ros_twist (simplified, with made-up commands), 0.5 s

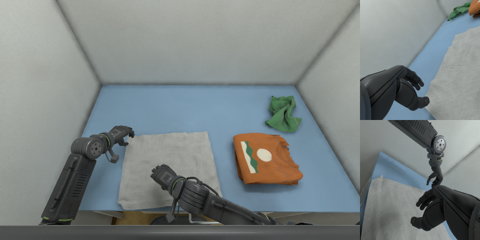R 282 75 886, 17 18 -97, 61 75 24, 24, tips 12 21 104, 17 58 105, 4 58 105, -11 58 102, -23 60 92. L 456 222 886, 19 -9 -98, -88 44 -21, 24, tips 13 -21 104, 18 -58 105, 4 -57 105, -11 -58 102, -23 -60 92. Base. Head 0 54. Camera 124 0 1498, 58 0 -81, 0 -100 0

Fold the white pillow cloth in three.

right_twist: {linear: {x: -0.041, y: 0.136, z: -0.026}, angular: {x: -0.20, y: 0.09, z: 0.48}}
right_gripper: {position: 0.024}
right_thumb: {thumb_x: 0.000, thumb_y: 0.000, thumb_z: 0.000}
right_index: {index_x: 0.000, index_y: 0.000, index_z: 0.000}
right_middle: {middle_x: 0.000, middle_y: 0.000, middle_z: 0.000}
right_ring: {ring_x: 0.000, ring_y: 0.000, ring_z: 0.000}
right_little: {little_x: 0.000, little_y: 0.000, little_z: 0.000}
left_twist: {linear: {x: 0.052, y: 0.011, z: -0.027}, angular: {x: 0.13, y: 0.14, z: -0.51}}
left_gripper: {position: 0.024}
left_thumb: {thumb_x: 0.000, thumb_y: 0.000, thumb_z: 0.000}
left_index: {index_x: 0.000, index_y: 0.000, index_z: 0.000}
left_middle: {middle_x: 0.000, middle_y: 0.000, middle_z: 0.000}
left_ring: {ring_x: 0.000, ring_y: 0.000, ring_z: 0.000}
left_little: {little_x: 0.000, little_y: 0.000, little_z: 0.000}
cmd_vel: {linear: {x: 0.000, y: 0.000}, angular: {z: 0.000}}
head: {pan: 0.00, tilt: 0.00}
